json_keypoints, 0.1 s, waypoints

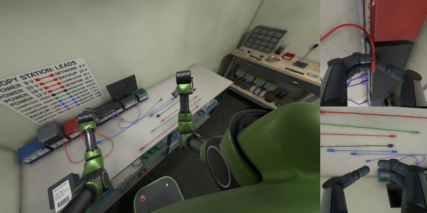R 584 -383 1106, 27 12 -96, -39 92 0, 16, tips 0 -17 130, 12 16 131, -12 16 131. L 741 239 948, 35 2 -94, 92 19 34, 5, tips 0 12 129, 12 -10 130, -12 -11 131. Base. Head -24 50. Camera 105 -32 1661, 58 -26 -77, -41 -91 0
{"right": {"points": [551.5, -397.3, 1220.4, 590.9, -399.7, 1105.7, 576.9, -366.5, 1105.8], "thumb": [0.0, -16.8, 129.8], "index": [11.5, 16.4, 131.0], "middle": [-11.5, 16.3, 130.7]}, "left": {"points": [699.0, 236.0, 1060.4, 752.3, 241.3, 952.3, 729.0, 236.5, 943.5], "thumb": [0.0, 11.9, 128.6], "index": [11.5, -10.3, 130.4], "middle": [-11.5, -10.9, 131.1]}, "base": [0.0, 0.0, 0.000], "head": [-0.420, 0.874]}

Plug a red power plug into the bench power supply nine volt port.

{"right": {"points": [551.8, -396.9, 1220.2, 591.2, -399.7, 1105.4, 577.6, -366.5, 1105.5], "thumb": [0.0, -17.5, 130.3], "index": [11.5, 16.9, 130.9], "middle": [-11.5, 17.1, 130.8]}, "left": {"points": [701.1, 236.3, 1054.5, 752.2, 241.6, 945.5, 733.8, 237.8, 938.6], "thumb": [0.0, 8.3, 126.2], "index": [11.5, -6.6, 128.5], "middle": [-11.5, -7.2, 129.5]}, "base": [-0.1, 0.2, 0.000]}
